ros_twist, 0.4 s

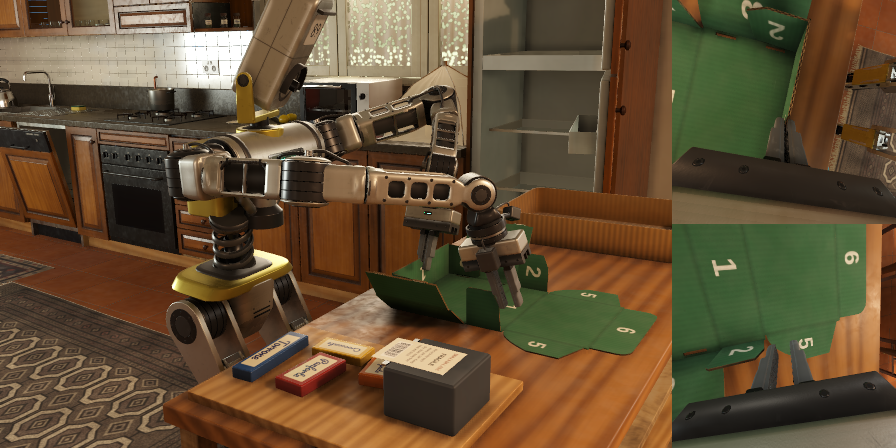R 628 -27 930, 27 17 -95, 96 6 28, 18. L 382 110 917, 0 -38 -93, -100 1 -1, 3. Base. Camera 1086 -1204 1405, -56 79 -26, 82 57 -3

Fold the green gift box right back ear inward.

right_twist: {linear: {x: -0.030, y: 0.002, z: -0.023}, angular: {x: 0.04, y: 0.02, z: -0.12}}
right_gripper: {position: 0.018}
left_twist: {linear: {x: 0.000, y: 0.000, z: 0.000}, angular: {x: 0.00, y: 0.00, z: 0.00}}
left_gripper: {position: 0.000}
cmd_vel: {linear: {x: 0.000, y: 0.000}, angular: {z: 0.000}}
